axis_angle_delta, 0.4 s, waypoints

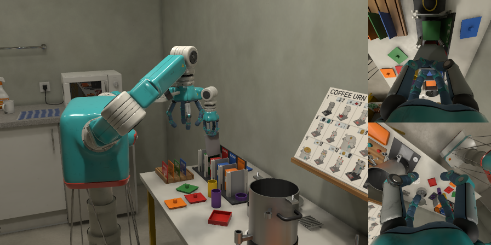R 312 -392 478, 0 0 -100, 0 100 0, 60, tips 0 -37 123, 36 0 123, 0 36 123, -36 0 123. L 563 279 238, 4 -1 -100, 59 81 1, 1, tips 0 7 121, 8 0 122, 0 -7 123, -7 0 122. Base. Camera 105 -1593 784, 16 96 -24, 98 -17 -2

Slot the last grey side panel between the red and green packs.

right position: 0.0 0.0 0.0; rotation: -0.22 0.98 0.03 0.3; gripper: 6.0; thumb: 0.0 0.0 0.0; index: 0.0 0.0 0.0; middle: 0.0 0.0 0.0; ring: 0.0 0.0 0.0
left position: 1.0 0.1 -4.4; rotation: -0.14 0.99 0.01 4.5; gripper: 0.0; thumb: 0.0 -2.1 -1.6; index: -3.4 -0.1 -3.1; middle: 0.1 3.5 -3.4; ring: 3.4 0.0 -3.3
base: 0.0 0.0 0.0
